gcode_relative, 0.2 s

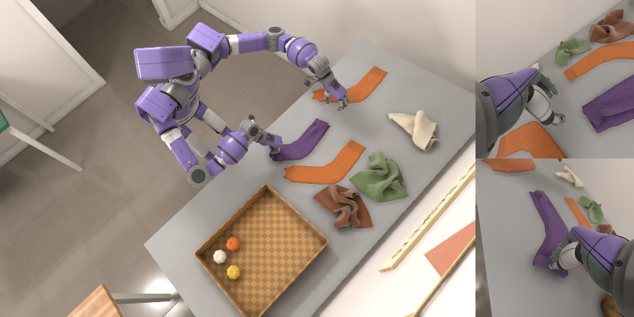R 483 1 44, -10 -5 -99, 89 44 -11, 0, tips 14 40 126, 21 52 126, 5 52 126, -13 46 122. L 656 278 135, 0 1 -100, -99 16 0, 47, tips 15 -16 124, 21 -78 125, 4 -78 125, -13 -78 122. Base. Camera 885 -509 1311, -37 27 -89, 84 52 -19

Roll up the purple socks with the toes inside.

T1 G91 G1 X5.9 Y2.2 Z4.7 A-3.9 B6.8 C-0.2 S0.4
T2 G91 G1 X0.0 Y0.0 Z0.0 A0.0 B0.0 C0.0 S47.4
